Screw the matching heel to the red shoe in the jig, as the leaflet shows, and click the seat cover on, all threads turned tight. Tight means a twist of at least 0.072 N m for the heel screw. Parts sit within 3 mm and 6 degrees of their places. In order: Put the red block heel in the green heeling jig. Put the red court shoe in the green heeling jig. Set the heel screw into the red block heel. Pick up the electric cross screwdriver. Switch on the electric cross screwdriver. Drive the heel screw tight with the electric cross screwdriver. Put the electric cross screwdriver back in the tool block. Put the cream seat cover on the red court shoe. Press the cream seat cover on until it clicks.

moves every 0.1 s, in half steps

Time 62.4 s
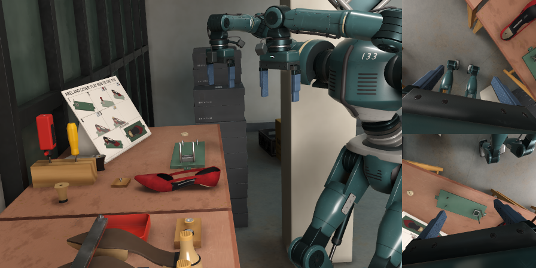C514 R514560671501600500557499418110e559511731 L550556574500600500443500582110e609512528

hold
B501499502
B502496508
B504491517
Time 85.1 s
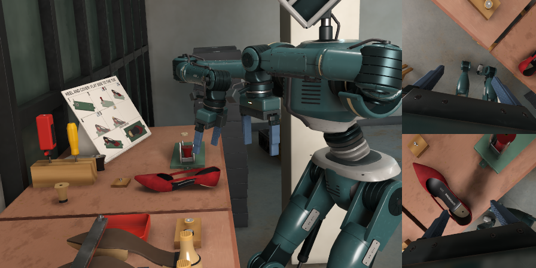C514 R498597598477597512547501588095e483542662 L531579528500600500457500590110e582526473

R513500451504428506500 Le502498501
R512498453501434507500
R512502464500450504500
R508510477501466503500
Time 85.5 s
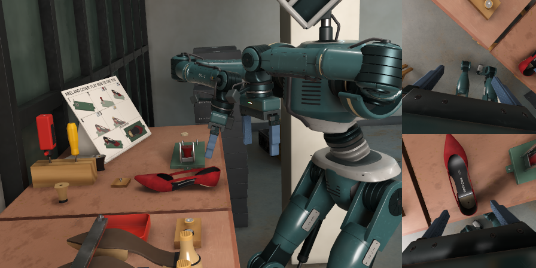C514 R500598589470595502505500600095e482540655 L531579528500600500457500590110e582526473

R503516488501480503500
R502520495
R501514498
R500506500
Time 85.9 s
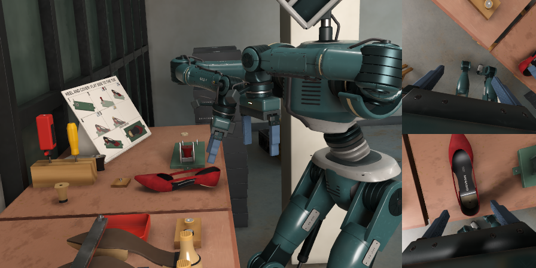C514 R501601588469595500499500600095e481542653 L531579528500600500457500590110e582526473

hold
hold
hold
R496512500
R492526499
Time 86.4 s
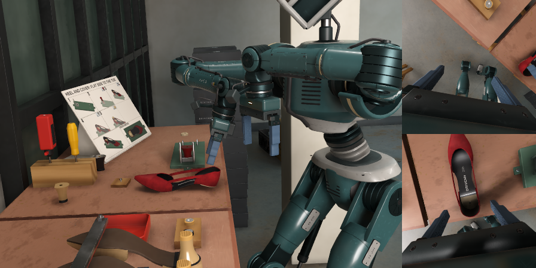C514 R500603588469595500499500600095e481543654 L531579527500600500457500590110e582526473

R487542499500502500500
R486554498500504500481
R485556500
R485550500
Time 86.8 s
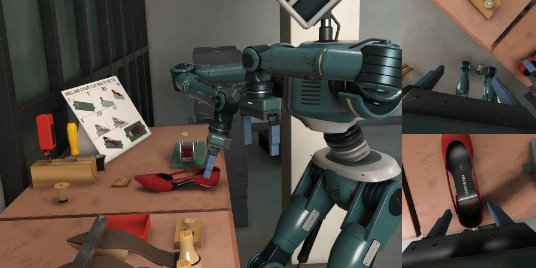C514 R497614588469595501501500600078e482549654 L531579527500600500457500590110e582526473

R487540501
R491528500
R496514500
hold
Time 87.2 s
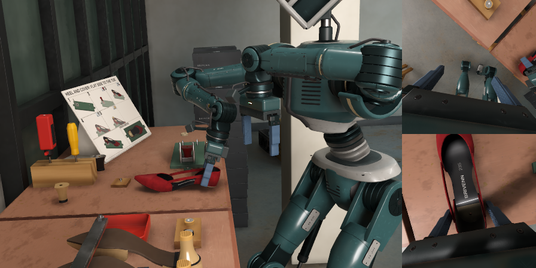C514 R495619588469595501501500600076e482552654 L531579527500600500457500590110e582526473

hold
R500500500500500500460
R500500500500500500460
R500500500500500500460
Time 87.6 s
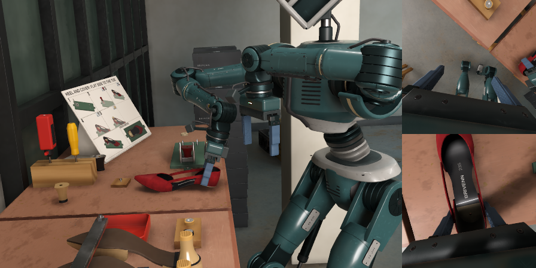C514 R495619588469595501501500600062e482552654 L531579527500600500457500590110e582526473

R500500500500500500460
R500500500500500500490
R500500500500500500490
R500500500500500500490
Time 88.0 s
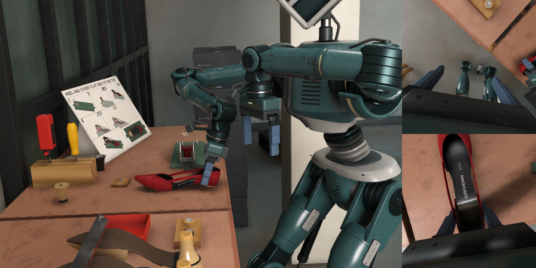C514 R495619588469595501501500600054e482552654 L531579527500600500457500590110e582526473

R500500500500500500490
R500500500500500500490
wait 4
R500488500
R499474502
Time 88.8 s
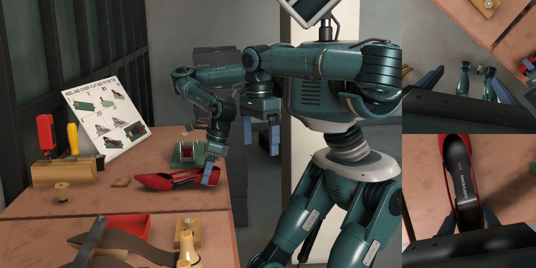C514 R496617588469595501501500600053e482552654 L531579527500600500457500590110e582526473

R497456503499502502500
R490444507499506502500
R478450521499518497500
R464462536498530495500
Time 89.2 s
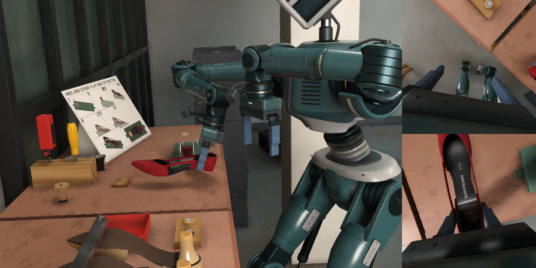C514 R492607591471596503511500599053e482546658 L531579527500600500457500590110e582526473

R449466554497544492500
R439464567498554490500
R434462582496566489500
R434462593494572489500
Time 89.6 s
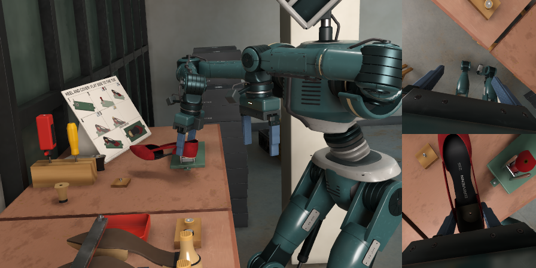C514 R481601604480598509546501589053e486544674 L531579527500600500457500590110e582526473

R442466595493570490500
R453472589493562492500
R465478574494552495500e535490558
R476484559495542496500
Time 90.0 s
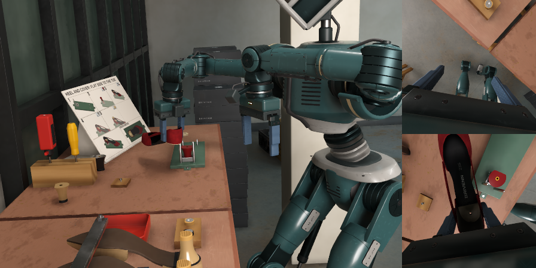C514 R470594624493599510584501554053e494543690 L531579528500600500457500590110e582526473

R484490541496528498500
R490494528498518499500
R490496528498518499500
R489494534496524498500
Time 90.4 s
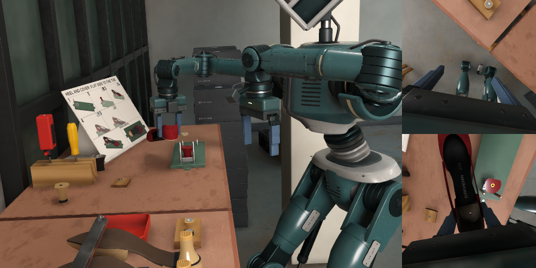C514 R468593631496600508591501542053e499543696 L531579527500600500457500590110e582526473

R488492552495534498500
R486490566495540498500
R487492569494542499500
R490494561494538499500
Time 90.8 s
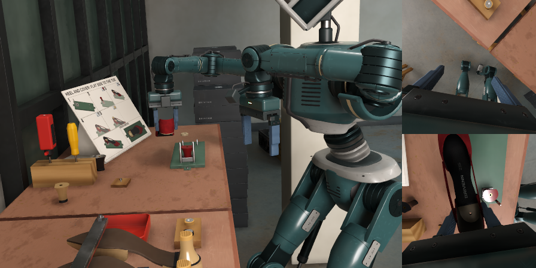C514 R465591645499600503599501511053e506544704 L531579528500600500457500590110e582526473

R494496543496526498500
R495496526498516499500
R497498512
hold
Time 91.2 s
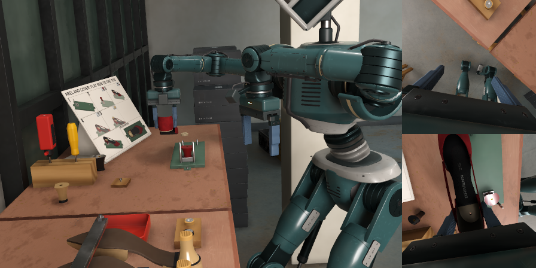C514 R464591650500600501600500501053e511544708 L531579528500600500457500590110e582526473

R500498500502500501500
hold
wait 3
R512502499
R524506500
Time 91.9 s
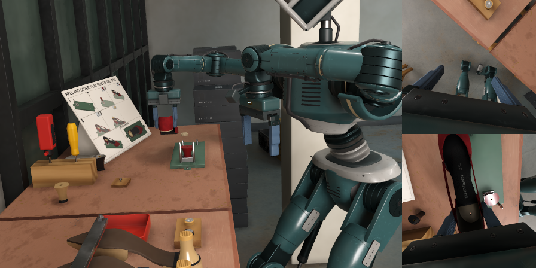C514 R465591650500600501600500501053e511544708 L531579528500600500457500590110e582526473

R539508500
R551510499501500498500
R557514499
R556516501
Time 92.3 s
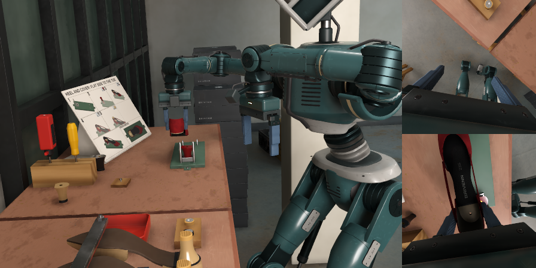C514 R475593650500600501600500500053e516545712 L531579528500600500457500590110e582526473

R544522500
R529528500
R513534499
R504534500
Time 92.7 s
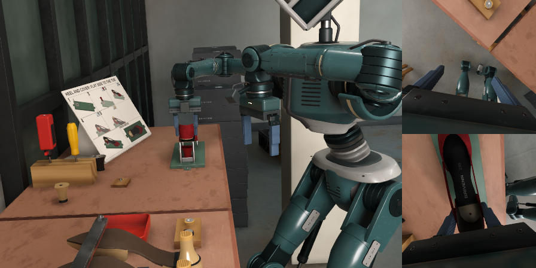C514 R482600650500600501600500500053e520546714 L531579528500600500457500590110e582526473

R500526500
R500518500
R499514502
R500514500
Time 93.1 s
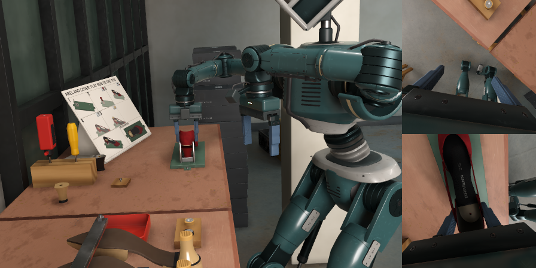C514 R482604650500600501600500500053e520546714 L531579528500600500457500590110e582526473

R500508500
hold
hold
hold
R500502500
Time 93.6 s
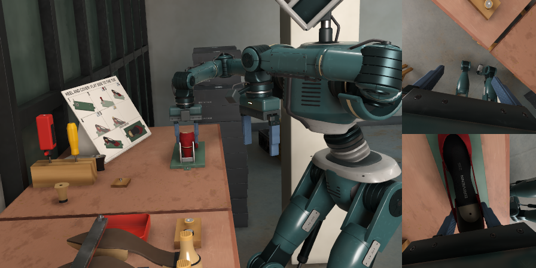C514 R482606650501600501600499500053e520546714 L531579528500600500457500590110e582526473

R500504500
R500504500
R500504500
R500504500
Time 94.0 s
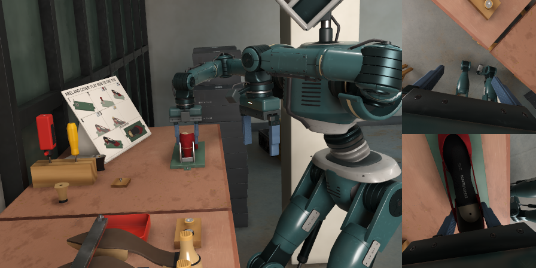C514 R482606649500600501600500500053e519546714 L531579527500600500457500590110e582526473

R500498500
hold
hold
hold
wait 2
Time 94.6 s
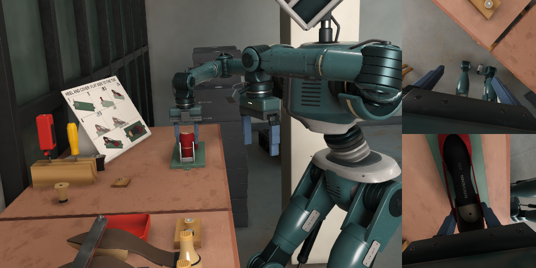C514 R482606649500600501600500500053e519546714 L531579528500600500457500590110e582526473

R499500502500500500527
hold
hold
hold
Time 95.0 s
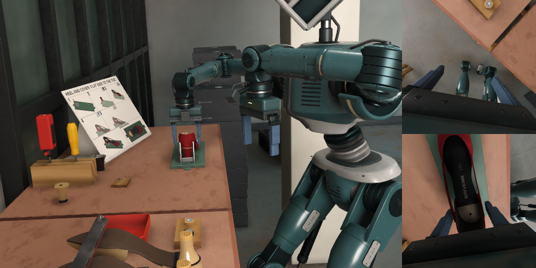C514 R482606650500600501600500500076e520546714 L531579528500600500457500590110e582526473

hold
hold
R500496500
R500486500
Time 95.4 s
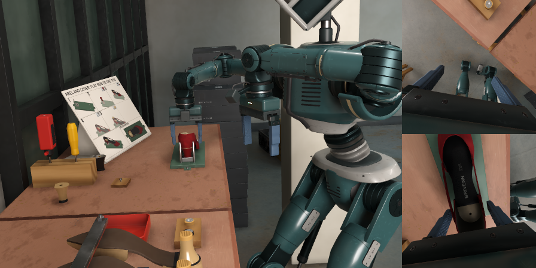C514 R482606650501600501600499500080e520546714 L531579528500600500457500590110e582526473

R500468500
R500446500
R501436498500502500460
R496442494500504500460
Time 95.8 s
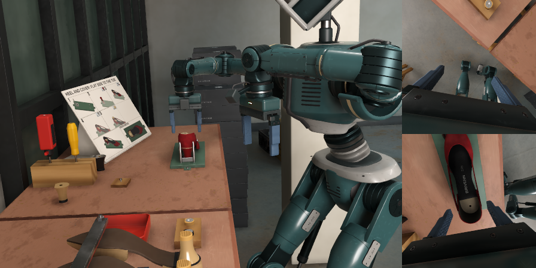C514 R482594649500600501600500499075e520545714 L531579528500600500457500590110e582526473

R488460488500508500460
R474482475500518500460
R457498459500528500500
R440508442500538500500
